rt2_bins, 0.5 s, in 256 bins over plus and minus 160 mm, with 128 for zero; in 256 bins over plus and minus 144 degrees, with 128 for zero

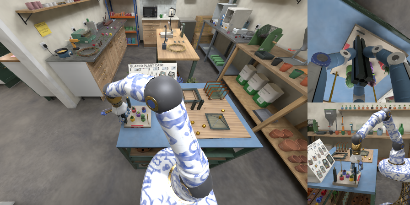R 399 352 1023, 5 -1 -100, 100 -1 5, 17, tips 0 -13 146, 15 8 147, -16 10 146. Base. Head 0 49. Camera 18 152 1605, 66 0 -75, 0 -100 0

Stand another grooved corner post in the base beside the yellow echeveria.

0 128 128 108 128 128 128 235 128 124 129 140 131 134 116 132 134 128 128 128 128 128
